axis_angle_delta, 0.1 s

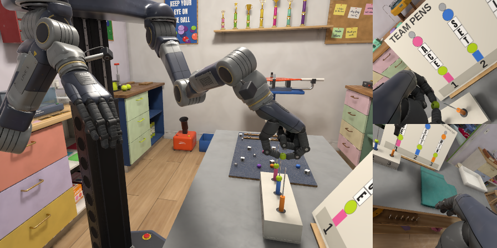R 355 -240 250, 0 0 -100, 100 0 0, 96, tips 15 -12 123, 21 106 124, 4 106 125, -13 107 122, -28 104 102. L 658 30 179, 0 0 -100, -89 -45 0, 3, tips 17 -33 107, 19 -58 108, 7 -44 68, -10 -41 61, -22 -40 55. Base. Camera 826 -493 412, -64 72 -28, 75 66 -2

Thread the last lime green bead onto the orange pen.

right position: 0.0 0.0 0.0
left position: 0.1 -0.1 -0.3; rotation: 0.41 0.15 0.90 0.1; gripper: 0.0; thumb: 0.0 -0.2 -0.1; index: 0.0 0.3 -0.2; middle: 0.0 0.0 0.0; ring: 0.0 0.0 0.0; little: 0.0 0.0 0.0
base: 0.0 0.0 0.0
